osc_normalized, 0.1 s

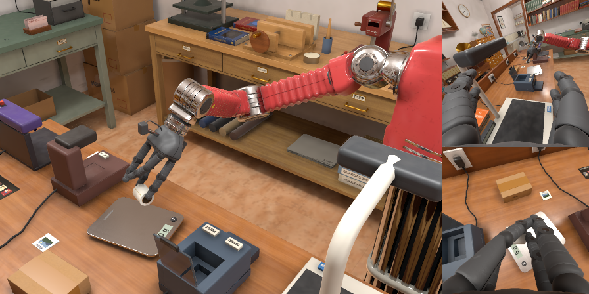R 585 -550 205, 62 -20 -76, -29 -96 1, 0, tips 18 24 142, 18 34 158, -18 24 158, -18 -25 158. L 418 66 395, 40 -91 -12, -88 -35 -31, 126, tips 18 74 147, 18 -74 147, -18 -74 147, -18 74 147. Camera 1110 111 835, -66 -52 -54, -62 78 -1

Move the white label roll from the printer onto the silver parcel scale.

[-0.022, -0.114, -0.086, 0.004, -0.018, -0.051, 1.00, 0.000, -0.011, -0.005, 0.000, 0.009, 0.006, 0.000, -0.013, -0.006, 0.000, 0.006, -0.006, 0.000, 0.000, 0.000, 0.000, 0.000, 0.000, -1.00, 0.000, 0.000, 0.000, 0.000, 0.000, 0.000, 0.000, 0.000, 0.000, 0.000, 0.000, 0.000]
